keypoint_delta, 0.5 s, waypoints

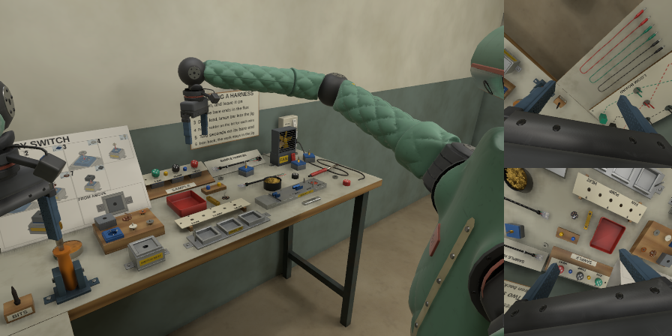R -188 295 1054, 0 100 0, -31 0 -95, 106. L -329 273 373, 0 100 0, -31 0 -95, 110. Base. Camera 535, 0 37 93, 100 1 0

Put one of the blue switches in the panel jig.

R540540570462500491538500509 L501499501500500500500500500 B500500500
